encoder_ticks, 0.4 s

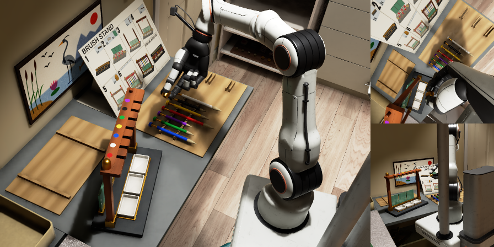R joints 48 14 99 -2 97 16, 496 -221 1153, 26 88 -41, 2 -43 -90, 11, tips 22 49 176, 34 80 177, 9 82 178, -15 61 79, -31 59 72. Torso joints 576. Base. Camera 221 838 2159, 13 -67 -73, -96 -26 7
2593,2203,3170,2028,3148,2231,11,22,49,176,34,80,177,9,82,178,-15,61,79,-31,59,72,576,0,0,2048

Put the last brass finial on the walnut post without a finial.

2581,2210,3136,2068,3138,2054,0,22,75,166,31,68,173,8,68,171,-15,61,79,-31,59,72,576,0,0,2048
